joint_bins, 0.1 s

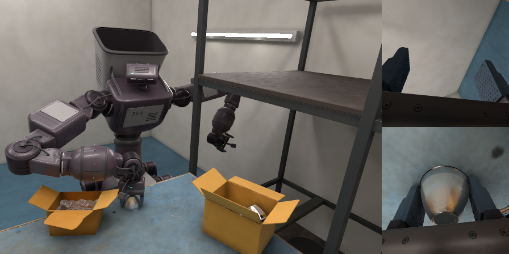R joints 73 70 -61 128 67 -83 106, 549 -205 17, 0 0 -100, -53 -85 0, 62. L joints 38 104 -82 135 -152 101 -98, 262 591 7, -20 89 -42, -10 -44 -89, 94. Torso joints 110. Camera 1359 -552 633, -75 57 -32, 59 81 5

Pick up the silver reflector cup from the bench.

134 121 127 127 130 123 122 156 128 128 128 129 128 129 128 255 128
